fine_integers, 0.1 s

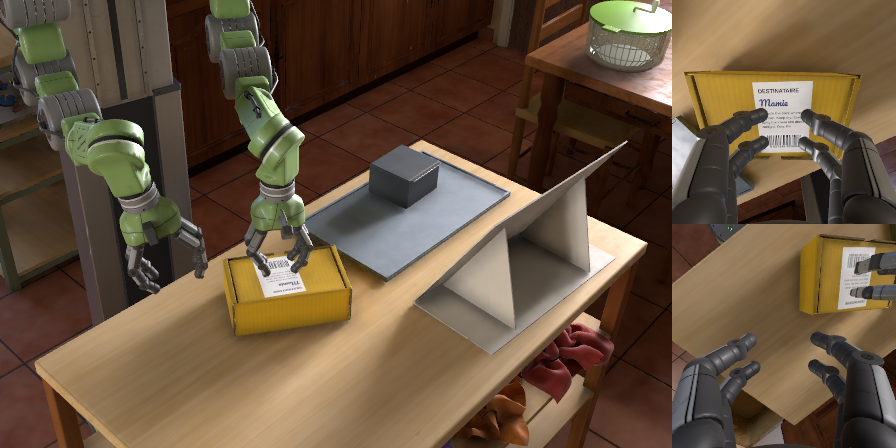R 556 -180 185, 10 24 -97, 35 90 26, 59, tips 19 -38 147, 18 38 147, -18 37 147, -18 -38 147. L 549 24 113, 0 0 -100, -37 -93 0, 36, tips 19 26 147, 18 -26 147, -18 -26 147, -18 26 147. Base. Camera 1579 -599 1068, -66 48 -59, 57 82 3
55571,-18026,18485,5717,30115,3957,5946,1852,-3752,14685,1842,3794,14687,-1842,3739,14700,-1842,-3756,14674,54874,2423,11265,30847,-5938,71,3592,1859,2597,14680,1842,-2595,14670,-1842,-2602,14655,-1842,2572,14658,0,0,0

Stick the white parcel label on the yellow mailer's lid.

55546,-18012,18495,5718,30114,3957,5980,1857,-3765,14686,1842,3757,14684,-1842,3765,14703,-1842,-3767,14671,52784,3359,10399,30843,-5932,60,3621,1865,2559,14671,1842,-2607,14664,-1842,-2614,14649,-1842,2583,14652,8,1,0
